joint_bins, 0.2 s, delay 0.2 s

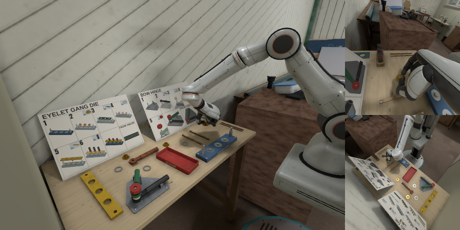R joints -18 35 94 -65 92 139, 628 7 67, 29 -20 -94, -57 -82 1, 4, tips 25 47 155, 26 82 157, 9 63 93, -14 60 83, -31 58 75. Torso joints 510. Base. Camera 81 828 546, 66 -64 -39, -71 -71 -2

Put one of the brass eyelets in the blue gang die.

119 106 160 132 120 139 0 128 129 128 129 127 127 128 128 127 127 128 127 128 129 127 128 128 128 128
